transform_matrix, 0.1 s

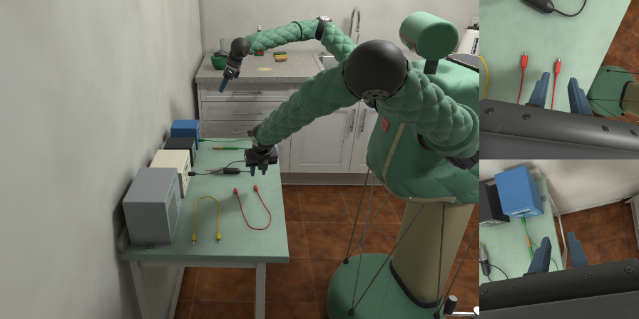R 690 -579 245, 43 -9 -90, -21 -98 -1, 28. L 632 -46 100, 0 -42 -91, -100 -1 0, 31. Camera 886 1072 816, -14 -85 -50, -98 17 -2
right matrix: 0.881 -0.208 0.425 0.690 -0.190 -0.978 -0.086 -0.579 0.434 -0.005 -0.901 0.245; gripper: 0.028
left matrix: 0.010 -1.000 0.004 0.632 -0.907 -0.011 -0.420 -0.046 0.420 0.000 -0.907 0.100; gripper: 0.031

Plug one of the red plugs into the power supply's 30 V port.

right matrix: 0.881 -0.208 0.425 0.691 -0.189 -0.978 -0.086 -0.578 0.433 -0.004 -0.901 0.245
left matrix: 0.048 -0.998 0.028 0.630 -0.904 -0.056 -0.423 -0.046 0.424 -0.005 -0.906 0.093
